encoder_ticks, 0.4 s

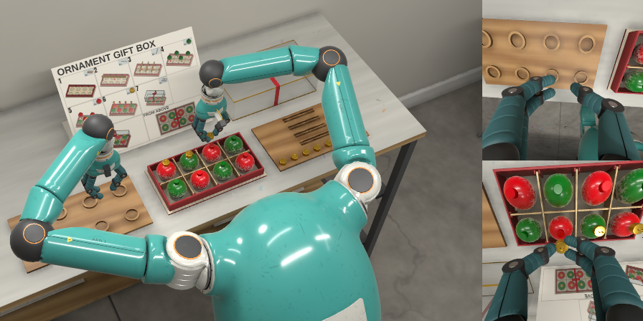R joints 138 50 -91 96 113 -82 -17, 496 -34 114, 0 2 -100, 0 100 2, 11, tips 0 -18 145, 12 11 147, -12 10 146. L joints 118 95 -70 120 -72 97 -36, 430 300 132, 1 4 -100, 0 -100 -4, 23, tips 0 21 145, 12 -19 146, -12 -19 147. Torso joints 360. Base. Camera -585 524 1543, 53 -33 -79, -47 -88 5
3614,2620,1011,3143,3330,1115,1850,11,0,-18,145,12,11,147,-12,10,146,3391,3127,1250,3410,1232,3150,1633,23,0,21,145,12,-19,146,-12,-19,147,360,0,0,2048

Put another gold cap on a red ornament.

3602,2625,1007,3178,3314,1134,1875,0,0,-9,142,12,3,144,-12,3,144,3391,3127,1250,3410,1232,3150,1633,22,0,21,145,12,-19,146,-12,-19,147,360,0,0,2048
